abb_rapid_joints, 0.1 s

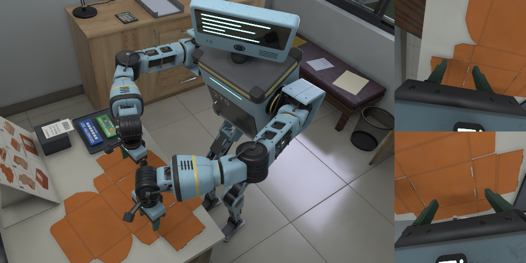R joints 119 16 -97 79 95 -85 62, 556 -60 114, -1 0 -100, 0 -100 0, 110. L joints 122 16 -105 54 103 -83 36, 652 160 118, 0 0 -100, -1 -100 0, 60. Torso joints 417. Base. Camera 955 610 1081, -52 -48 -71, -73 68 8
T_ROB_R: MoveAbsJ [119.3,16.2,-97.0,78.8,94.9,-85.1,62.0], vmax, fine, tool0;
T_ROB_R: g_MoveTo 110.0;
T_ROB_L: MoveAbsJ [122.0,16.2,-105.3,53.8,103.0,-82.6,35.5], vmax, fine, tool0;
T_ROB_L: g_MoveTo 59.8;
Set_torso [416.9];
Set_base [0.0,0.0,0.0];

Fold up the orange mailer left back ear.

T_ROB_R: MoveAbsJ [118.7,16.0,-97.2,78.6,94.4,-84.6,62.0], vmax, fine, tool0;
T_ROB_L: MoveAbsJ [121.4,16.4,-105.2,54.0,102.6,-81.8,35.8], vmax, fine, tool0;
Set_base [-0.1,0.0,0.0];
